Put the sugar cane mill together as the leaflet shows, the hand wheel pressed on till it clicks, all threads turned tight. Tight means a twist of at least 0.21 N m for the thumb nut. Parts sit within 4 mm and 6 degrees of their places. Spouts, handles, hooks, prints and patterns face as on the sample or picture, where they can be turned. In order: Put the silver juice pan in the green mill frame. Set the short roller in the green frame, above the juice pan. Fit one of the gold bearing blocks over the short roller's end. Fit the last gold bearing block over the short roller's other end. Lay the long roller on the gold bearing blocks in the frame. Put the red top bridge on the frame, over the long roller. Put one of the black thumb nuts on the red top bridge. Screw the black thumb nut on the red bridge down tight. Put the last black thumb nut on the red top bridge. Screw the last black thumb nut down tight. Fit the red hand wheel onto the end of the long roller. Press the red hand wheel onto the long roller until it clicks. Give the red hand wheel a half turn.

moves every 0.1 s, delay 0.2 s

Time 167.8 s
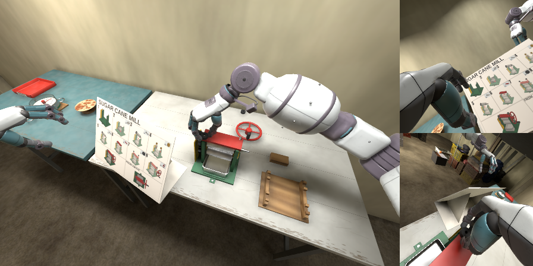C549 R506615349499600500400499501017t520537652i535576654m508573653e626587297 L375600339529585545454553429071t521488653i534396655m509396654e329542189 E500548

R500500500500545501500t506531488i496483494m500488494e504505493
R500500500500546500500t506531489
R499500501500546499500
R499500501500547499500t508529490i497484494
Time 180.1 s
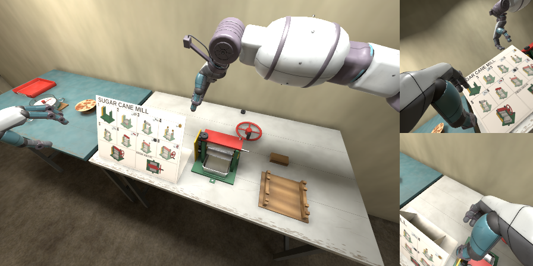C550 R501596375467591474507530595069t521512654i534602655m509602655e621545312 L375600339529585545454553429071t521488653i534396655m509396654e329542189 E500548

R530522528509483496500
R530522529509483496500
R530523528508483497500
R530522528508483497500e508507493
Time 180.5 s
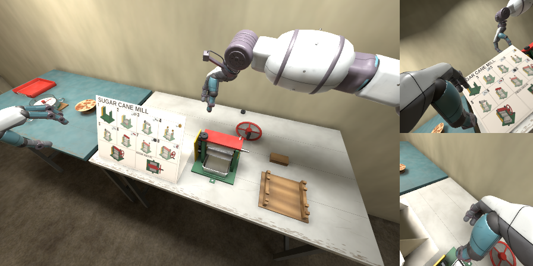C549 R514605386479595478485519597070t521513653i534603655m509603655e626550308 L375600339529585545454553429071t521488653i534396655m509396654e329542189 E500548

R531521528509483496500
R530521527509483496500
R530522527509483496500
R530522528509482496500
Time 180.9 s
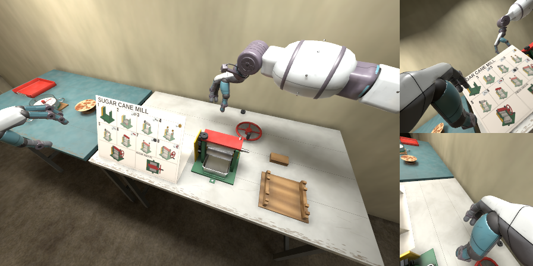C549 R525612396488598483465512593070t521513653i534603655m509603655e628552306 L375600339529585545454553429071t521488653i534396655m509396654e329542189 E500548

R531523528509482496500
R531523528509483496500
R531523527509483496500e498511500
R531522527509483496500
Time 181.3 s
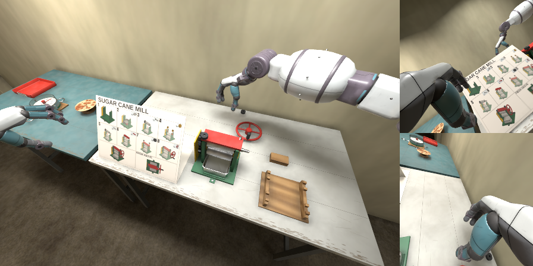C549 R538621407497600493443504582070t521513653i534603655m509603655e629557305 L375600339529585545454553429071t521488653i534396655m509396654e329542189 E500548

R531522527509483496500
R531523527509483496500
R531522528509483495500
R531523527508483495500
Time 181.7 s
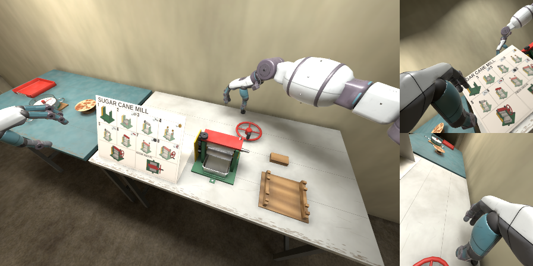C549 R551630418503600504426499567070t521513653i534603655m509603655e627563305 L375600339529585545454553429071t521488653i534396655m509396654e329542189 E500548

R529522526508483496500
R526519522507485496500
R521515518506489496500
R514509512504492497500e489503506
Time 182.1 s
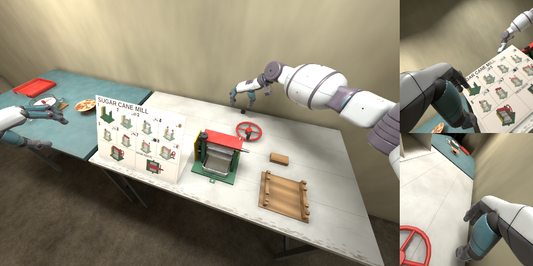C549 R565640431505598517410497544070t521513653i534603655m509603655e620572308 L375600339529585545454553429071t521488653i534396655m509396654e329542189 E500548

R509506508503495498500e493501504
Re497499502
hold
hold
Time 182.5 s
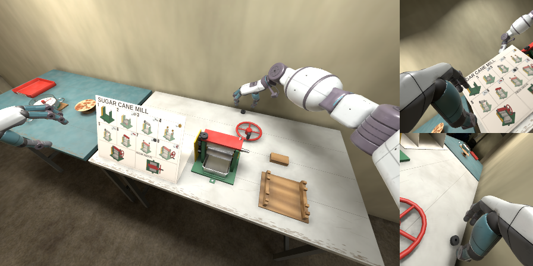C549 R570644435507597523406498535070t521513653i534603655m509603655e616573310 L375600339529585545454553429071t521488653i534396655m509396654e329542189 E500548

hold
R500504500t500501500i500499500m500498500
R500508500t500505500i500496500m500495500
R500516500
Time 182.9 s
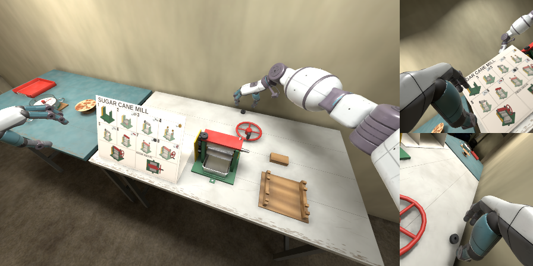C549 R570644435507597523406498535070t521513653i534603655m509603655e616573310 L375600339529585545454553429071t521488653i534396655m509396654e329542189 E500548

R500520501i500496500m500495500
R500522501t500504500i500495500m500495500
R500520502i500495500m500495500
R501517503t500504500i500494500m500495500
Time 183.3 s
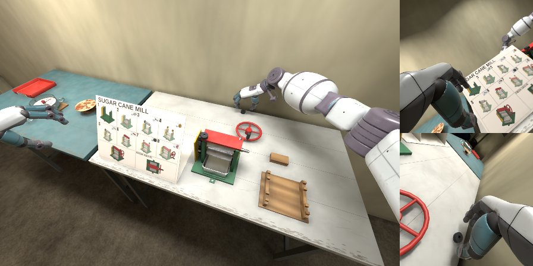C549 R570650436507597523406498535061t521517654i534599655m509598655e614576310 L375600339529585545454553429071t521488653i534396655m509396654e329542189 E500548

R500515503t500504500i500494500m500495500
R500513502t500504500i500494500m500495500
R501509502t500504500i500493500m500495500
Rt500505500i500493500m500495500
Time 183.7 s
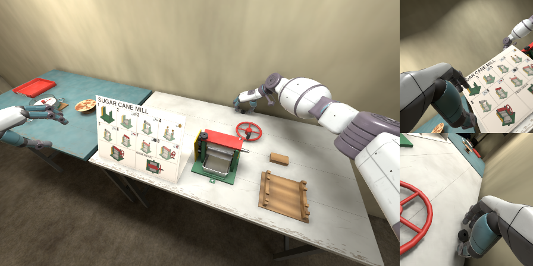C549 R570657437507597523406498535049t521522654i534592655m509591655e610580311 L375600339529585545454553429071t521488653i534396655m509396654e329542189 E500548

R500501500t500505500i500493500m500495500
R500501500t500505500i500493500m501495500
Rt500505500i500493500m501495500
Rt500505500i500493500m500495500
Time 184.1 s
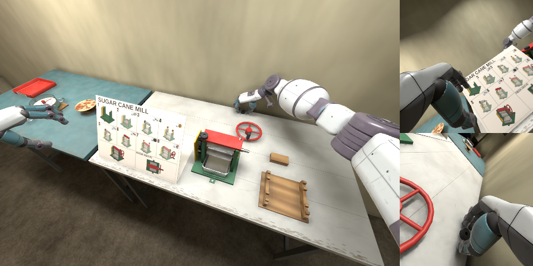C549 R571659437507597523406498535037t522527654i534583655m509585655e609581312 L375600339529585545454553429071t521488653i534396655m509396654e329542189 E500548

Rt500506500i500493500m500495500
Rt500506500i500492499m500495500
R501501500t500501500i500494499m500495500
Ri500497499m500495500
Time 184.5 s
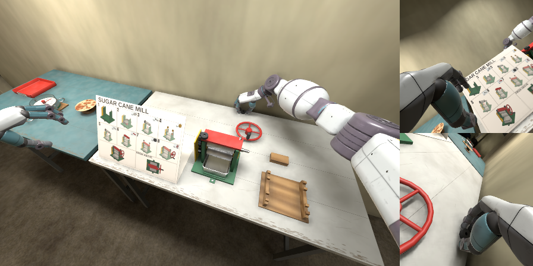C549 R570659437507597523406498535024t521533654i534576656m509578655e609581312 L375600339529585545454553429071t521488653i534396655m509396654e329542189 E500548

Rt500504499i499497499m500499500
Rt501516497i499493498m500496498
Rt503527493i498487496m499492496
Rt504534489i497483494m499487494
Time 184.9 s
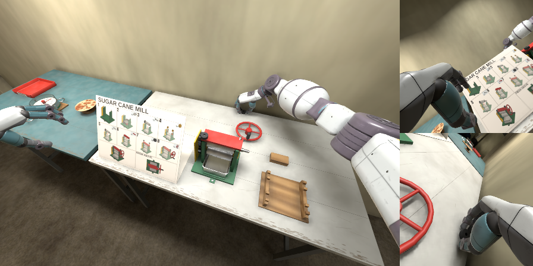C549 R570659437507597523406498535022t521533654i534575655m509576655e609581312 L375600339529585545454553429071t521488653i534396655m509396654e329542189 E500548

R500499500t504532489
R500494500i496482493m499485493e504494500
R500485499e509490499
R498474496500499500500e514485496
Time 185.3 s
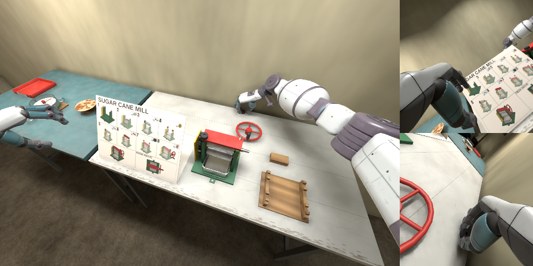C549 R571658437507597523406499535019t520535653i534575655m509576655e610581312 L375600339529585545454553429071t521488653i534396655m509396654e329542189 E500548

R496468485500497500500
R492465472500495500500
R489465461500493501500
R487466455500492501500e538484476
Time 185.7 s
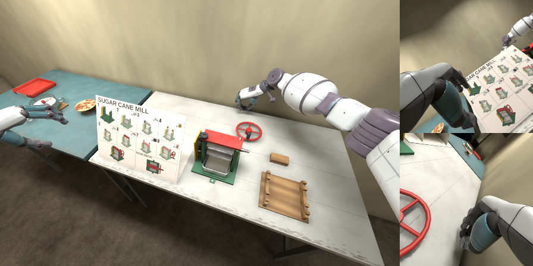C550 R569646432507597524405499532019t520535654i533575655m509575654e619575308 L375600339529585545454553429071t521488653i534396655m509396654e329542189 E500548

R486466454499492501500e535483477
R486466454499491501500e530483478
R485469453499491501500e527487479
R486467454499491501500e525486479
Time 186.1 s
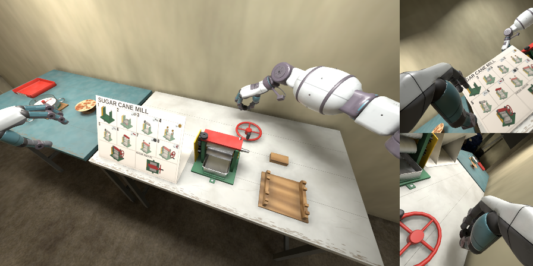C549 R563633414504597525402499521019t520535654i533575655m509575654e633568298 L375600339529585545454553429071t521488653i534396655m509396654e329542189 E500548

R485470452498492501500e522488480
R485470452499492500500e520488480
R485472451499491500500e519488480
R485476449499491501500e518489481
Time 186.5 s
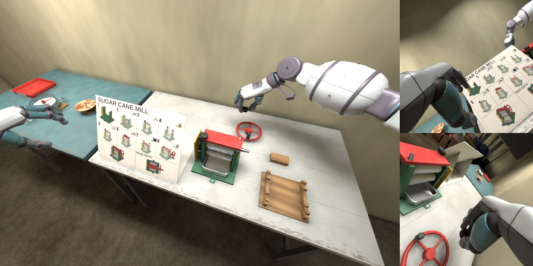C549 R558622397501597525401498512019t520535654i533575655m509575654e641564291 L375600339529585545454553429071t521488653i534396655m509396654e329542189 E500548

R484477449498491501500
R484477448499492501500
R484479448499492500500
R484482447499491500500e512491483
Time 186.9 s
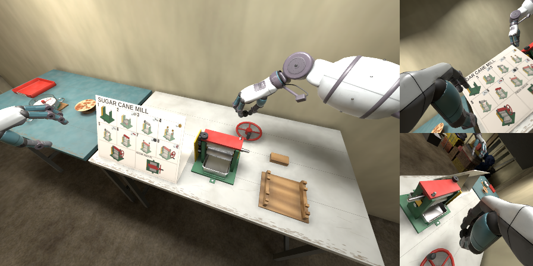C549 R550611375498597525400499499019t520535654i533575655m509575654e650559281 L375600339529585545454553429071t521488653i534396655m509396654e329542189 E500548

R484482450499491501500e510490486
R486484454499492501500
R488494461498494500500
R491503472499496500500
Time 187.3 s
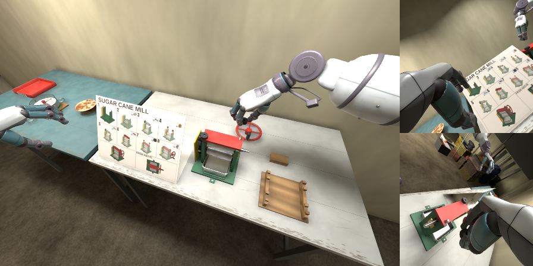C549 R544605357496597525401498489019t520535654i533575655m509575654e654556276 L375600339529585545454553429071t521488653i534396655m509396654e329542189 E500548

R494511483499497501500
R498514492
R500510498
hold
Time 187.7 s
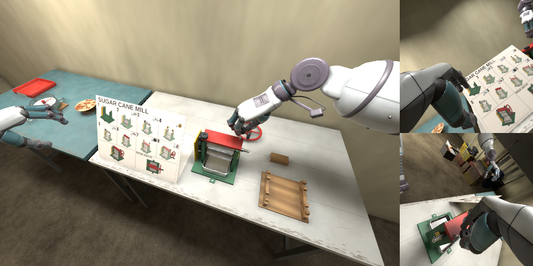C549 R541607347494597524401498483019t520535654i533575655m509575654e656557272 L375600339529585545454553429071t521488653i534396655m509396654e329542189 E500548

hold
R500500500
hold
hold
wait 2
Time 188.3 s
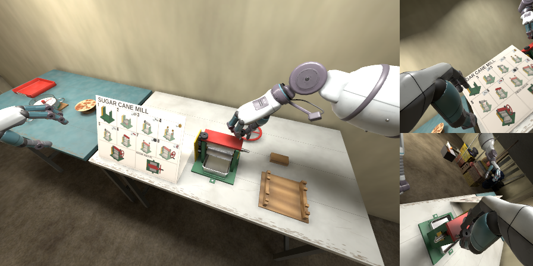C549 R541608347494597524401498483019t520535654i533575655m509575654e656557272 L375600339529585545454553429071t521488653i534396655m509396654e329542189 E500548

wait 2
R501500500499500499500
R501501500497500499500
R501503500497500500500
R500505499497500500500
R500506499
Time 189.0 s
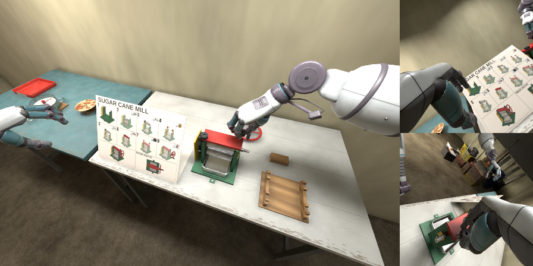C549 R541609347495598521401498483019t520535654i533575655m509575654e655557273 L375600339529585545454553429071t521488653i534396655m509396654e329542189 E500548

R500506499
R500507500
R500507500
R500507500
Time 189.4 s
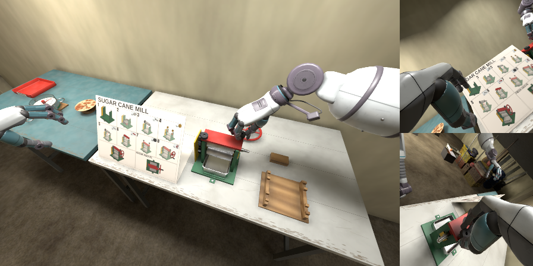C549 R541611346494598519401498483019t520535654i533575655m509575654e655558273 L375600339529585545454553429071t521488653i534396655m509396654e329542189 E500548

R500504500500502500500
R500502500500510500500
R499502500500519500500e506493491
R499502500500528500500t506531490
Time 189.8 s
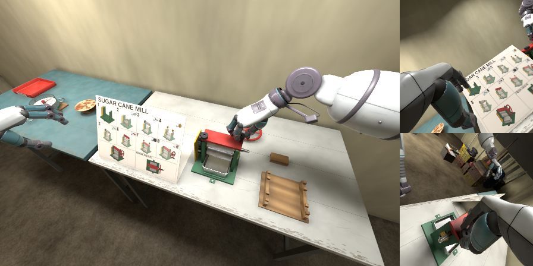C549 R541613346495598519401498488019t520535653i533574655m509575654e656559272 L375600339529585545454553429071t521488653i534396655m509396654e329542189 E500548

R499502500499533500500
R498502500499536500500e504506491
R498502500500536500500e500519494
R498502500500537500500e495532498
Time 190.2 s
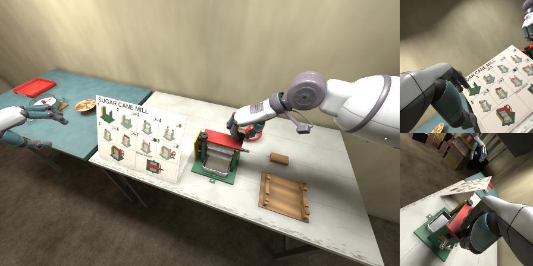C549 R541613346503598519403498524019t520535654i533574655m509575654e658556269 L375600339529585545454553429071t521488653i534396655m509396654e329542189 E500548

R498502500500540500500e488542505
R498502501500544500500e481543514
R498502502501543500500
R498502502501536499500
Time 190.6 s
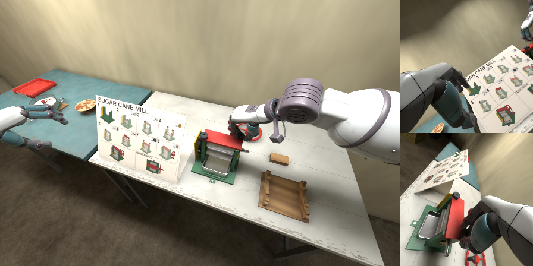C549 R541613347513598514434498575019t520535654i533574655m509575654e654571270 L375600339529585545454553429071t521488653i534396655m509396654e329542189 E500548

R499501501501525499500
R499502500500513499500
hold
hold
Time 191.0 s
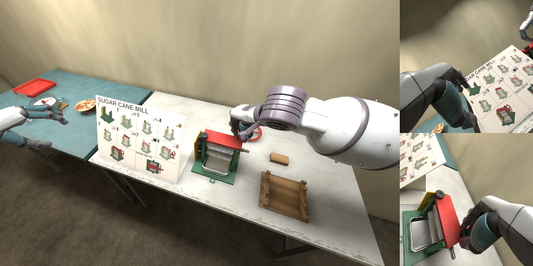C549 R541613347517598509466498594019t520535654i533574655m509575654e647578277 L375600339529585545454553429071t521488653i534396655m509396654e329542189 E500548

hold
Rt503518495i499490497m499492497
Rt500502500i500499500m500499500
Rt500499500i500501500m500501500
hold
Rt501500500i499501500m500501500
Rt501500500m500501500
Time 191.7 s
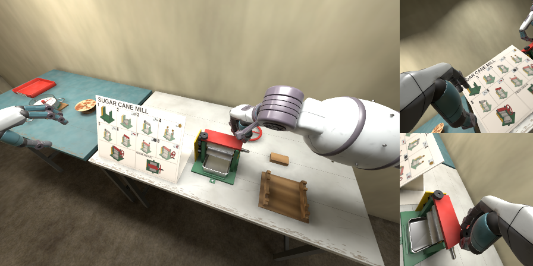C549 R541613347518598509467498594023t520533654i534575655m509577654e647578278 L375600339529585545454553429071t521488653i534396655m509396654e329542189 E500548

Rt501496500i500505500m500504500
R500500500t501494499i500511499m500509500
Rt501492499i500514499m500512500
Rt501492499i500512499m500512500
